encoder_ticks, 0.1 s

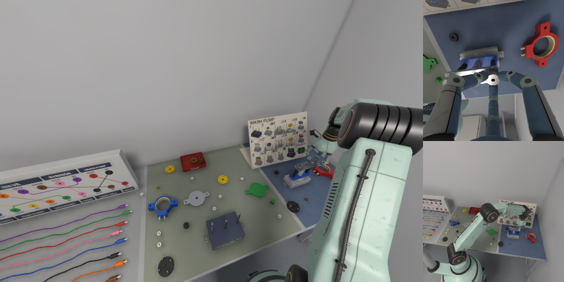R joints 53 39 74 6 63 74, 351 -477 158, -1 0 -100, -63 -77 1, 19, tips 0 -19 146, 15 9 146, -14 8 147. Torso joints 289. Base. Camera 52 183 700, 73 -24 -64, -32 -95 0
2652,2487,2895,2113,2769,2887,19,0,-19,146,15,9,146,-14,8,147,289,0,0,2048

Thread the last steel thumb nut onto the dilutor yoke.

2650,2487,2897,2114,2768,3204,4,0,-10,142,6,2,141,-4,-1,141,289,0,0,2048
